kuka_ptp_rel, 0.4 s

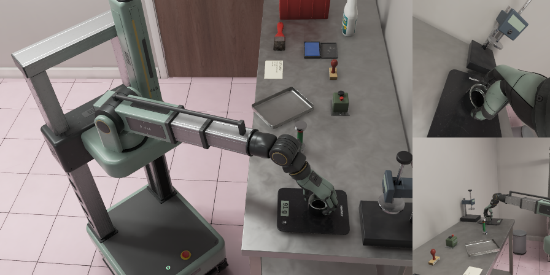R joints -23 97 102 127 0 -60 -1, 722 298 58, 0 0 -100, 92 40 0, 56, tips 15 12 124, 21 83 125, 4 82 126, -12 77 122. Torso joints 575. Camera 1296 -431 1284, -60 37 -71, 61 79 -10

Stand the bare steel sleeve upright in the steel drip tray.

PTP_REL {A1 -4.31, A2 4.68, A3 5.6, A4 5.1, A5 -0.10, A6 -5.05, A7 0.66}
GRIP(41.0)
